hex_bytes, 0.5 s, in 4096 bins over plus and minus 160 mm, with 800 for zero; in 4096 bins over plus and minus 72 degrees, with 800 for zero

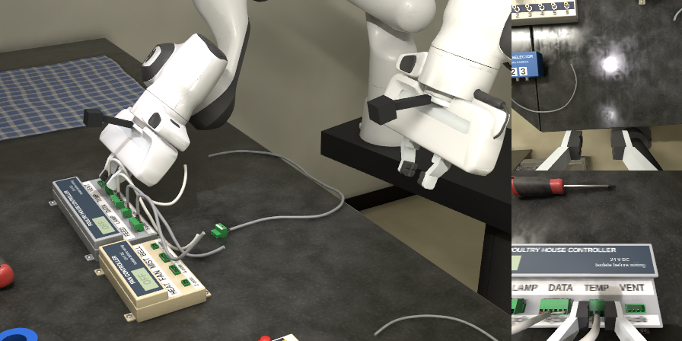R -255 545 1164, -63 70 -34, -48 0 88, 14. L 203 417 895, -34 93 -16, -43 0 90, 28. Camera 598, -1 42 91, 100 2 0

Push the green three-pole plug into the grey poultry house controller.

7C080C83E800800800FF5800800800800800800A5C
